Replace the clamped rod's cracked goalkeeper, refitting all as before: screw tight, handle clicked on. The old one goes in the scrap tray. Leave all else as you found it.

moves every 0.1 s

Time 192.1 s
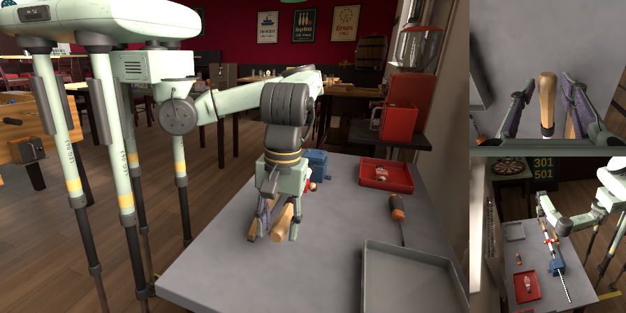C521 R519579358501600504410500543046e545519442

hold
R500496500500500500514
R500489500
R499479501
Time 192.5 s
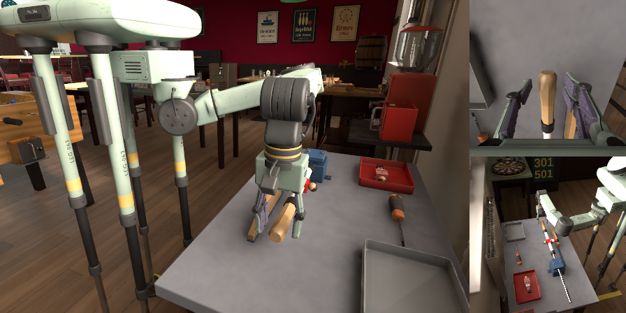C521 R519576358501600504410500543060e545518442

R496469502
R489463505
R481459509
R477458511
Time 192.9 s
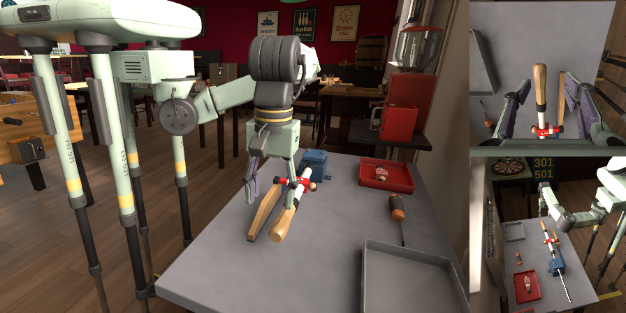C521 R513560361501600503410500543060e543510443

R477459511
R481468509
R485477507
R492488504
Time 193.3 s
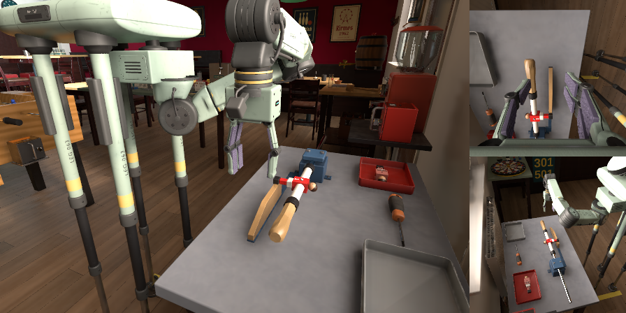C521 R506547364502600503410500543060e539503445

R497495501
R499499500500500500500
hold
hold
